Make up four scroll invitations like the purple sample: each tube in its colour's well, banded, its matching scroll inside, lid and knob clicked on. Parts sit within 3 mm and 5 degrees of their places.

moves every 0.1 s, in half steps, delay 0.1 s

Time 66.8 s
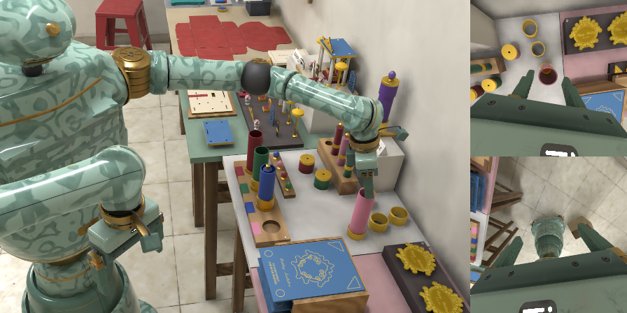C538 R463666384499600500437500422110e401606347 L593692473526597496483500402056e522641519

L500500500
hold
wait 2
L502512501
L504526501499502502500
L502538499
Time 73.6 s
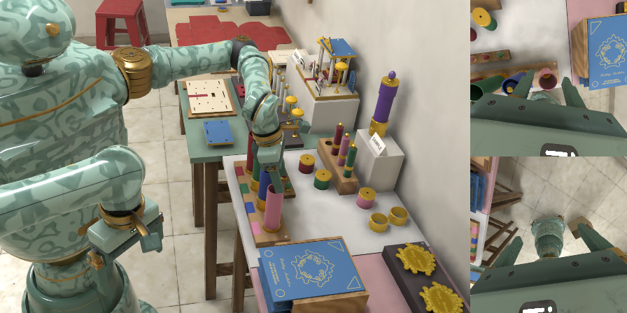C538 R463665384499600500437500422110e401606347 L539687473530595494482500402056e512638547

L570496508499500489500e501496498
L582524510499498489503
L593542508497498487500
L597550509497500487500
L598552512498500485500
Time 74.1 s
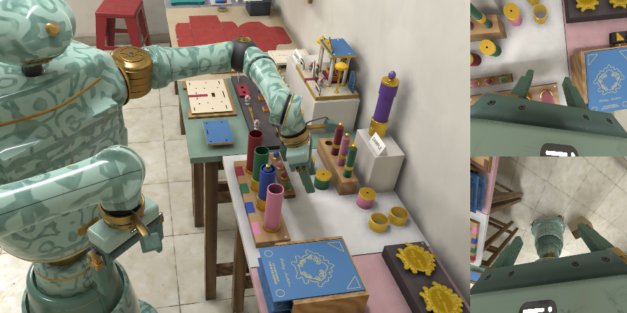C538 R463666384499600500437500422110e401606347 L559691475538592493483500401059e512639546

L600552512496500484500
L599552510496500484500
L599552510496500484500
L596552511498500485500
L598552512498500485500
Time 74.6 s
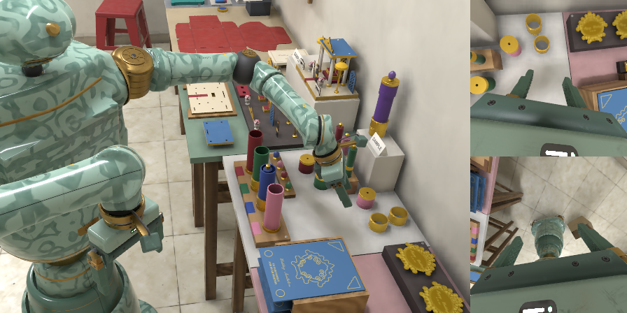C538 R463666384500600500437500422110e401606347 L585705478549587491483500401059e515645540

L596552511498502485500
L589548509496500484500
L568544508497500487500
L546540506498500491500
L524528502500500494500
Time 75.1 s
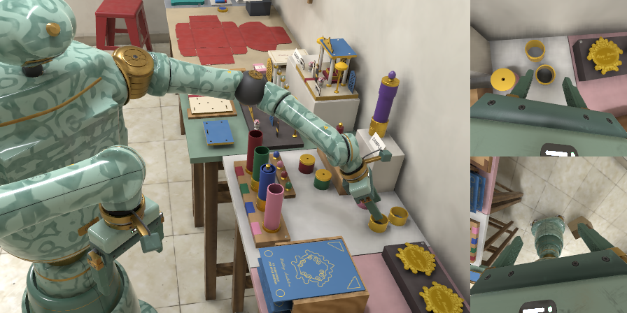C538 R463666384499600500437500422110e401606347 L607718480557581490483500402059e518653527

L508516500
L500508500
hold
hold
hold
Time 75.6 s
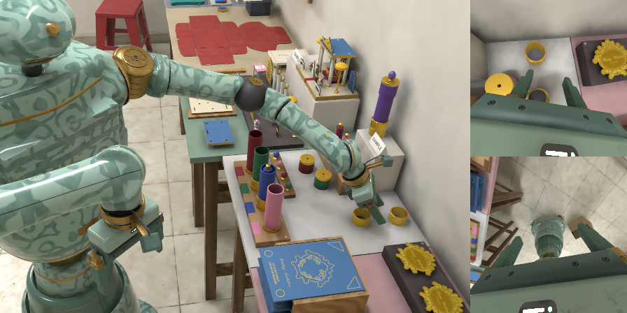C538 R463666384499600500437500422110e401606347 L609721480559580490483500401059e518656523

hold
L499514496
L498528491
L498536491
L499534496
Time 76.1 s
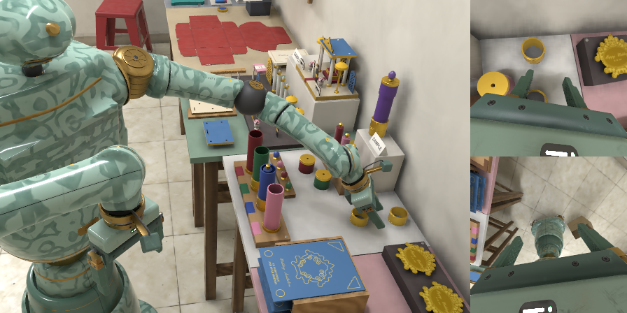C538 R463666384499600500437500422110e401606347 L609725479559580490483500401059e518657521

L498524499
L498510499
L498502499
hold
hold
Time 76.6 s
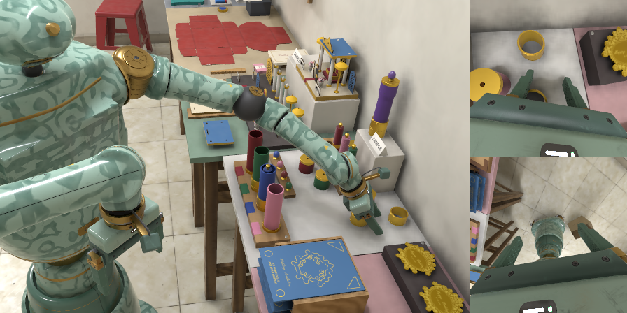C538 R463666384499600500437500422110e401606347 L609729479559580490483500401059e518660518

L500498500500500500481
hold
hold
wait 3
L500498500500500500518
hold
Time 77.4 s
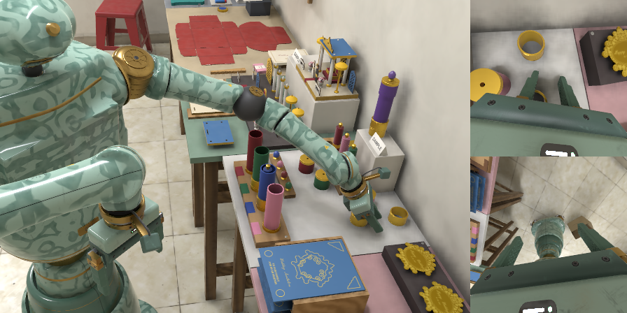C538 R463666384499600500437500422110e401606347 L609729479559580490483500401040e518660518

hold
hold
L498494501
L498484501e503486511
L499472502e504480516
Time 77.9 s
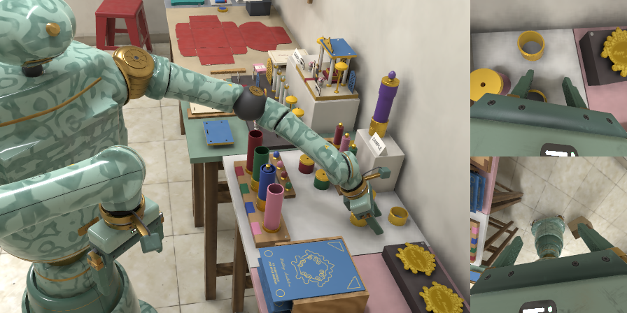C538 R463666384499600500437500422110e401606347 L609729479559580490483500401058e518660518

L500464500
L500466500
L498474499
L499484502
hold
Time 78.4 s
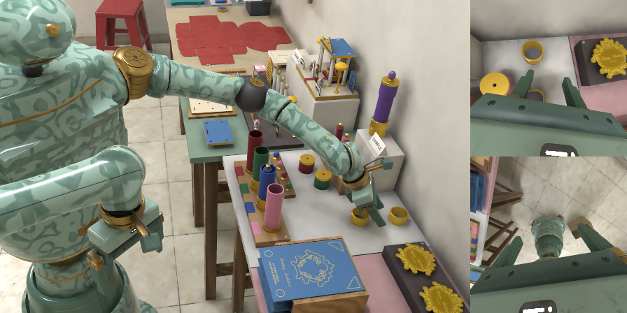C538 R463666384499600500437500422110e401607347 L609721479559580490483500401058e519655522

hold
hold
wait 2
L494514500
L487530501501502498500
L490538499
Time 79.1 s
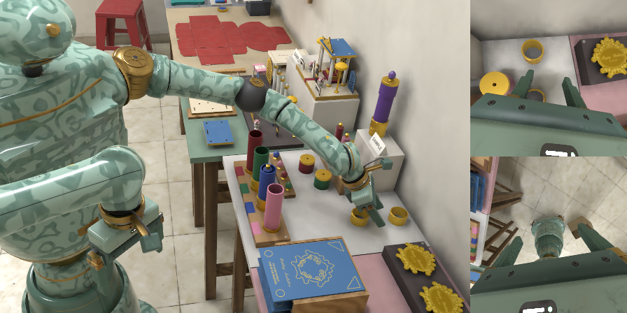C538 R463666384499600500437500422110e401607347 L608723479559580490483500402058e518656522

L496534501
L498522499
L499512502
hold
hold
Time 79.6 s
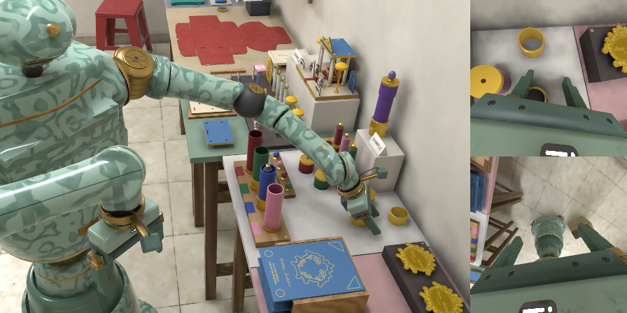C538 R463666384499600500437500422110e401607347 L608730479560580489482500402058e518659520

hold
L498498499500500500482
hold
hold
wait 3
L499500502500500500518
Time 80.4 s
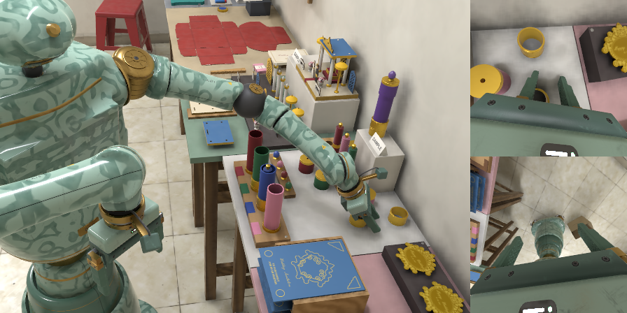C538 R463666384499600500437500422110e401607347 L608729479560580489482500402040e518659520

hold
hold
hold
L498492499
L498482499
L500470500
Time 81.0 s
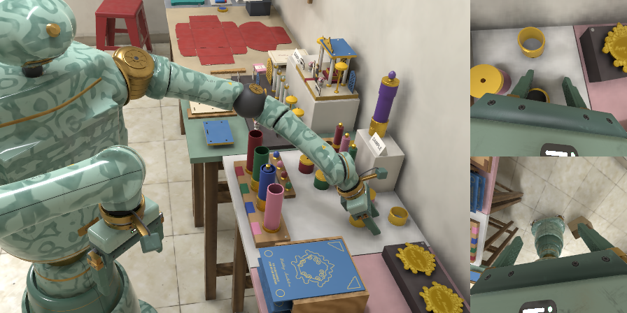C538 R463666384499600500437500422110e401607347 L607729479559580489482500402058e518659520

L499464502
L499464502
L500472500
L500484500
hold
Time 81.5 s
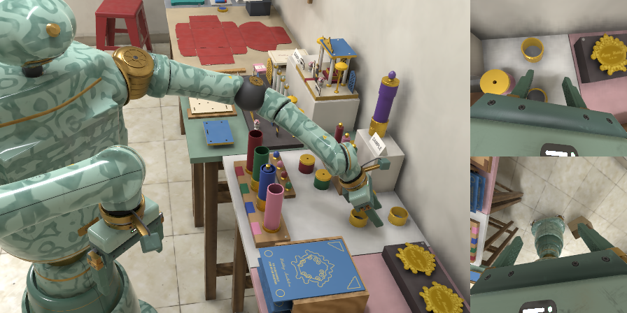C538 R463666384499600500437500422110e401607347 L608721479560580489482500402058e518655524

hold
hold
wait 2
L500514500
L500530500498498501500
L500538500
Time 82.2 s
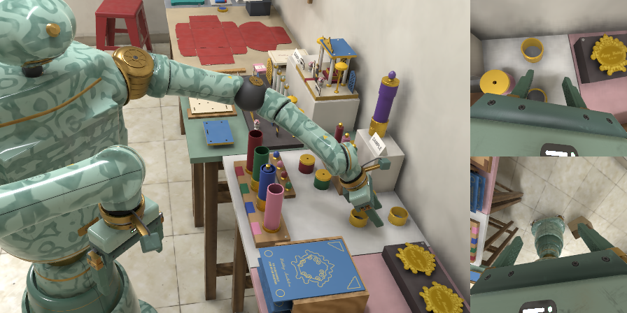C538 R463665384499600500437500422110e401607347 L608723479559580489482500402058e518656523

L500534500
L498522499
L498510501
hold
L500500500
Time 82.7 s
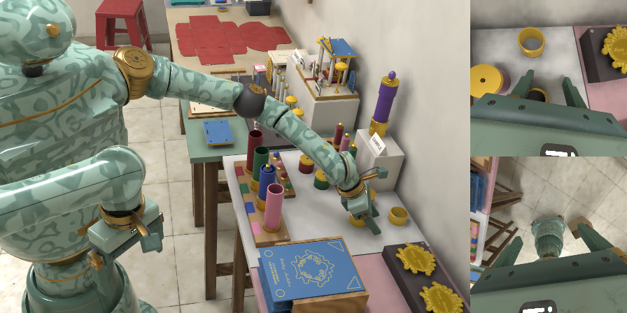C538 R463666384499600500437500422110e401607347 L608729479559580489483499401058e518659520

L500500500500500500482
hold
hold
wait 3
L500498500500500500518
hold
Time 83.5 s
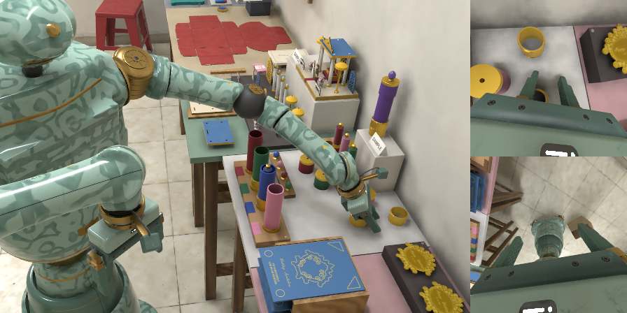C538 R463666384499600500437500422110e401607347 L608730479559580489483499401040e518659520

hold
hold
L498492501
L498482501
L499472502
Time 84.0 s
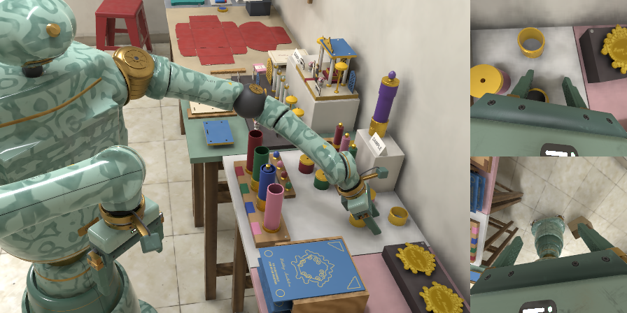C538 R463666384499600500437500422110e401607347 L608729479559580489483499401058e518659520

L500464500
L500464500
L500472500
L498484499
hold
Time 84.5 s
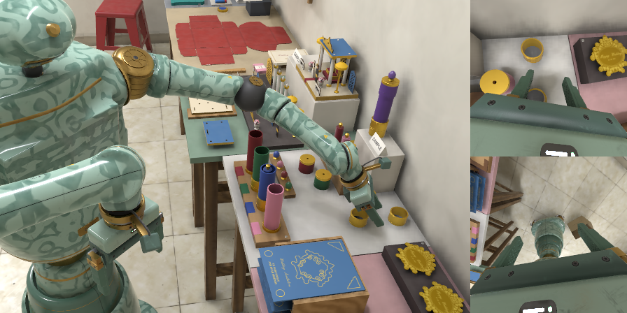C538 R463666384499600500437500422110e401607347 L608721479559580489483499401058e518656523

hold
L500498500
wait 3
L495484505501496498500
L487470509501492498500
L477468515502482501500
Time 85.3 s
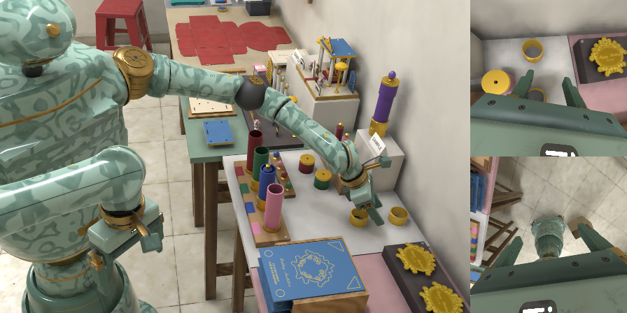C538 R463666384499600500437500422110e401607347 L607720479559580490484499401058e518655524

L470478519502474501500e499482520
L466492520500468500500e497488518
L465508522500468500500e497498512
L470522519502472501500
L479528515502478501500
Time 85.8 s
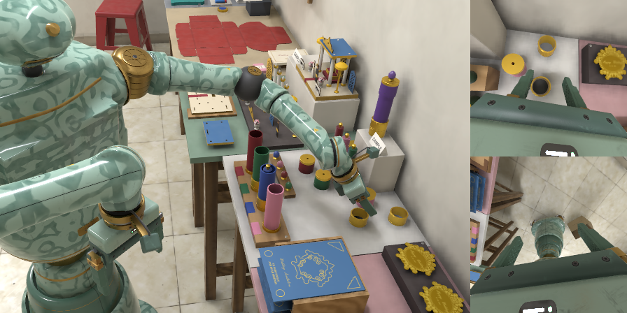C538 R463666384499600500437500422110e401606347 L600716484560580504506500400058e517652530

L488524507500486500500
L495514503
L498506499
hold
hold
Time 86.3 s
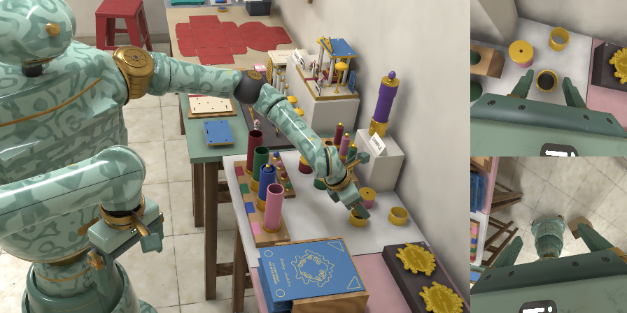C538 R463666384499600500437500422110e401606347 L597721486560579511517500401058e517654529

hold
hold
L500514500499500502500
L500530500
L498538499
L498534501
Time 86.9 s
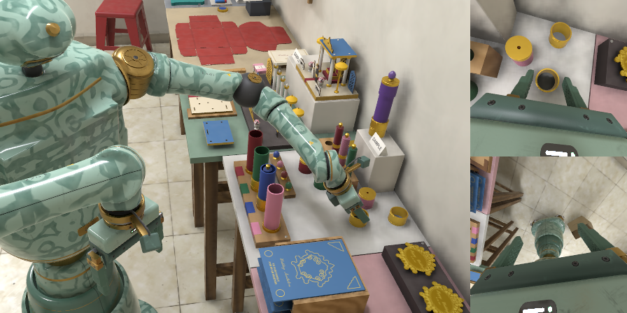C538 R463666384499600500437500422110e401606347 L597725485559580511517500401058e517655528

L498524501
L499510502
L500502500
hold
hold
L500498500500500500482
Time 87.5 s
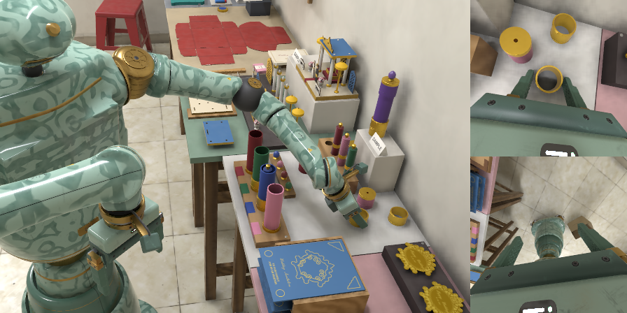C538 R463666384499600500437500422110e401606347 L597730485559580511517500401058e517658526

hold
hold
L498500501
hold
hold
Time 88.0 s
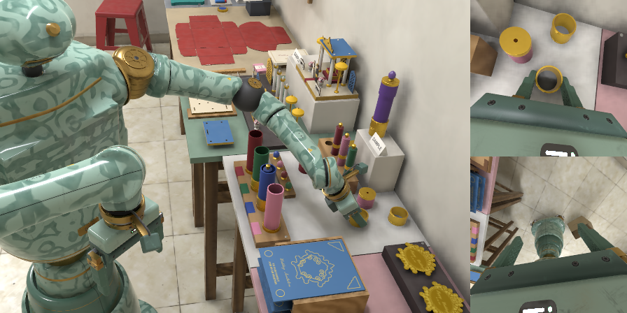C538 R463666384499600500437500422110e401606347 L597730485559580510517500401048e517658526

hold
L494474498499500502500
L484448498
L458432493498500506500
L431430488497500510500
L415426484499500512500
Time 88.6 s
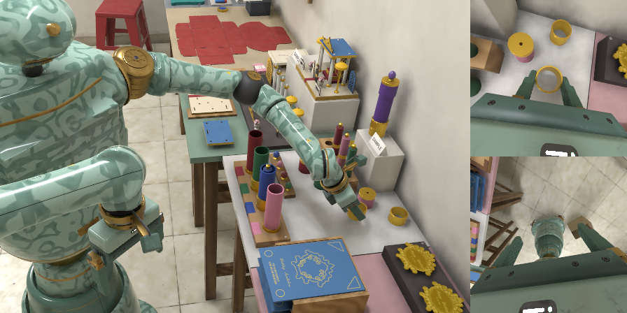C538 R463666384499600500437500422110e401606347 L593721485558581510517500401048e517654531

L410424482499500512500
L410426482499498512500
L407426484498498514500
L408426482498500514500
L408424482498500514500
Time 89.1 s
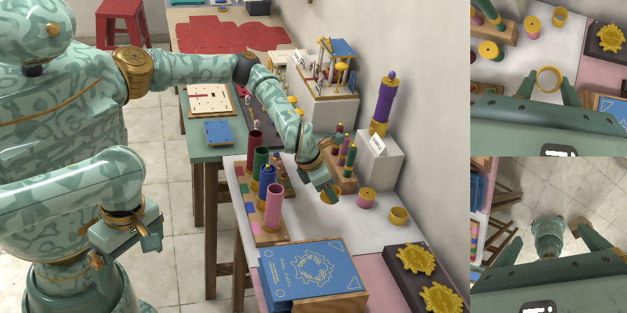C538 R463666384499600501437500422110e401606347 L570702480549587508517499402048e514645541

L406428481499500512500e501468504
L403434483499500512500e502468501
L411446485501500513500e505472497
L423460486501500511500
L443490489500500508500
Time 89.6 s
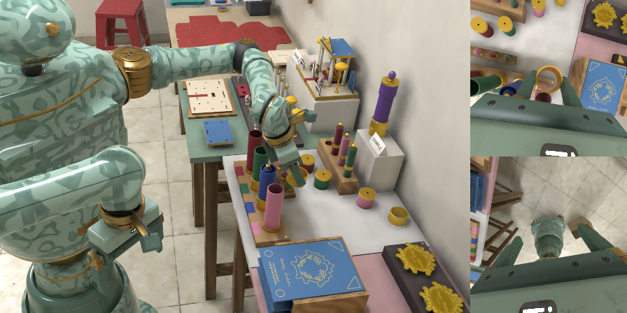C538 R463666384499600500437500422110e401606347 L546685475540591506517499401048e514638543

L459514491
L476522496499500504500
L492514498
L500506500
hold
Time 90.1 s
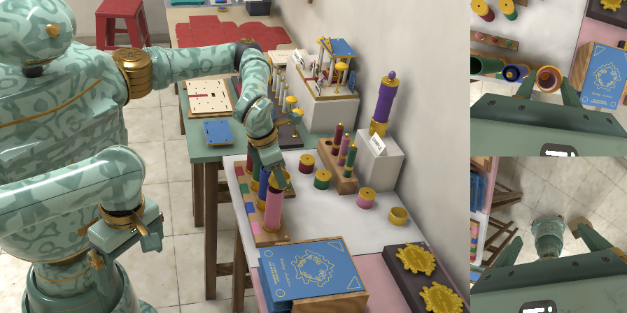C538 R463666384499600500437500422110e401607347 L537686473536593506517500401048e515638542

hold
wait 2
L499510502502500501500
L498520501502500499500
L492518500
L486508498501500498500
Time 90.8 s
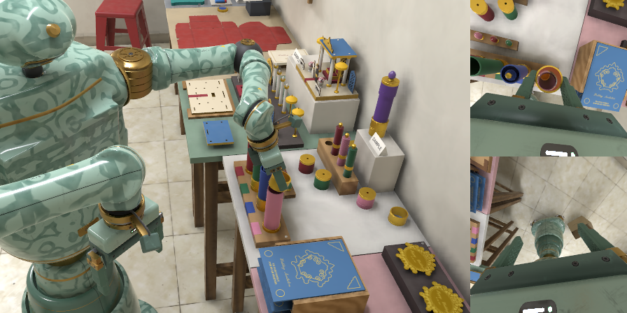C538 R463666384499600500437500422110e401607347 L537689473536593507517501401048e515639541

L488502499504500486500
L492502498505500474500
L496506499505500466500
L498512499505500466500
L500528500504500478500
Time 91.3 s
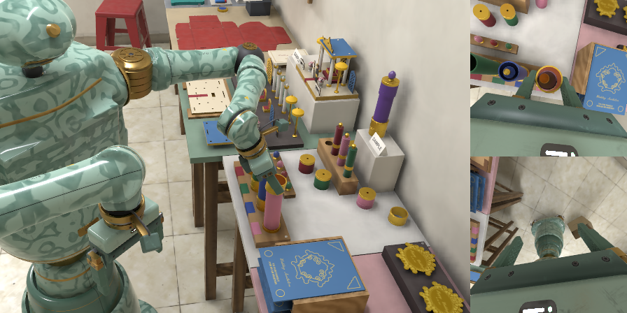C538 R463666384499600500437500422110e401607347 L535691473551586510517501402048e516640539

L500548500
L499568502501500498500
L499580502
L498584499
L498582499
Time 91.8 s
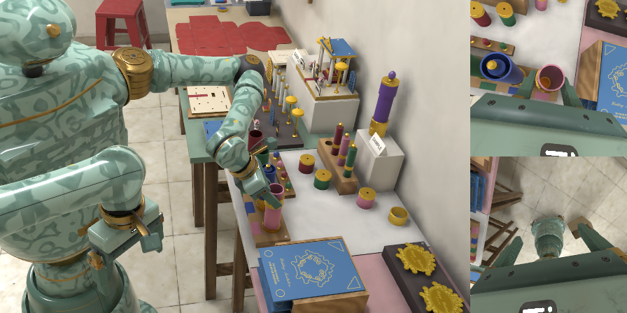C538 R463666384499600500437500422110e401607347 L535705473559580512518501402048e516647536

L498570499
L498554501
L499532504
L501514504
L501504502
